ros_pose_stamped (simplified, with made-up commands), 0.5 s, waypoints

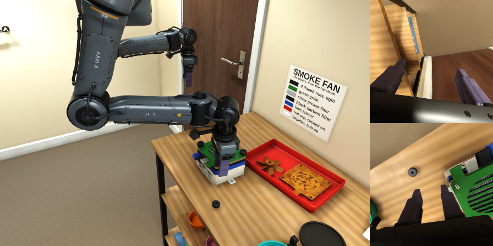R 276 -246 922, 0 1 -100, -4 100 1, 36. L 240 314 991, 0 0 -100, 0 100 0, 94. Base. Camera 89 -836 1482, 10 84 -54, 99 -12 0
right_pose: {position: {x: 0.2756, y: -0.2463, z: 0.9215}, orientation: {x: -0.020, y: 1.000, z: 0.003, w: 0.001}}
right_gripper: {position: 0.0363}
left_pose: {position: {x: 0.2398, y: 0.3142, z: 0.9909}, orientation: {x: 0.000, y: -1.000, z: 0.000, w: 0.000}}
left_gripper: {position: 0.0940}
base: {forward: 0.0000, left: 0.0000, turn_left: 0.000}

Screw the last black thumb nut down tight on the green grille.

right_pose: {position: {x: 0.2567, y: -0.2969, z: 0.8485}, orientation: {x: -0.339, y: 0.941, z: -0.001, w: 0.002}}
left_pose: {position: {x: 0.2400, y: 0.3144, z: 0.9910}, orientation: {x: 0.000, y: -1.000, z: 0.000, w: 0.000}}
base: {forward: 0.0000, left: 0.0001, turn_left: 0.000}
